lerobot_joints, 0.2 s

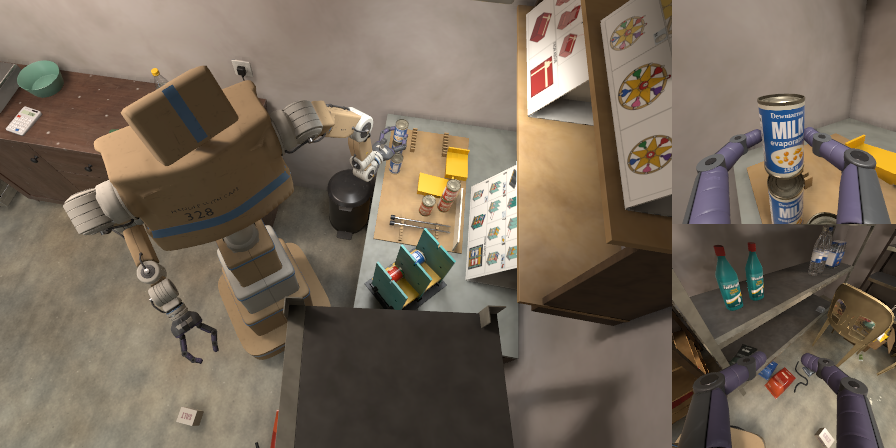R joints -35 0 2 112 -9 -19 85, 333 -250 990, 85 11 -52, 17 -98 6, 40, tips 0 -29 146, 0 28 147. L joints -22 50 -54 54 4 -91 -101, -108 743 989, -38 92 0, 92 38 0, 44, tips 0 29 146, 0 -32 146. Torso joints 741. Base. Camera 699 33 2306, -39 20 -90, 48 88 -1
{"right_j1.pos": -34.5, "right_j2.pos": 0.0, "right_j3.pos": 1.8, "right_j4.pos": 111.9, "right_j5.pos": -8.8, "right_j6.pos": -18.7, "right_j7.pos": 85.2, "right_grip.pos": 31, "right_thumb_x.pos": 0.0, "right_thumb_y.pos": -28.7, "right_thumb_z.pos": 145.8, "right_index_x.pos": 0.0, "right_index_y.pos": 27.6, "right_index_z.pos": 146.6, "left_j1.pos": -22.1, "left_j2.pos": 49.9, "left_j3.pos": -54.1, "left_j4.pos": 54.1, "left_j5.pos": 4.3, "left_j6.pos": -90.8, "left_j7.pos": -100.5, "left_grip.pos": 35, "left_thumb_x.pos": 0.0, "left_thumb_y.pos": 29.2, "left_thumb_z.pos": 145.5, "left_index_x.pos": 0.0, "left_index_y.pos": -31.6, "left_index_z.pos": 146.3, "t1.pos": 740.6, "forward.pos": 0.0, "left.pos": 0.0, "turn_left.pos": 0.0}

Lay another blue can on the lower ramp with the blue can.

{"right_j1.pos": -34.5, "right_j2.pos": 0.0, "right_j3.pos": 1.8, "right_j4.pos": 111.9, "right_j5.pos": -8.8, "right_j6.pos": -18.6, "right_j7.pos": 85.2, "right_grip.pos": 32, "right_thumb_x.pos": 0.0, "right_thumb_y.pos": -28.1, "right_thumb_z.pos": 145.9, "right_index_x.pos": 0.0, "right_index_y.pos": 28.1, "right_index_z.pos": 146.1, "left_j1.pos": -26.1, "left_j2.pos": 56.0, "left_j3.pos": -52.9, "left_j4.pos": 67.1, "left_j5.pos": 5.2, "left_j6.pos": -94.2, "left_j7.pos": -99.7, "left_grip.pos": 23, "left_thumb_x.pos": 0.0, "left_thumb_y.pos": -2.2, "left_thumb_z.pos": 132.8, "left_index_x.pos": 0.0, "left_index_y.pos": 13.6, "left_index_z.pos": 125.3, "t1.pos": 740.7, "forward.pos": -0.1, "left.pos": 0.1, "turn_left.pos": 0.0}
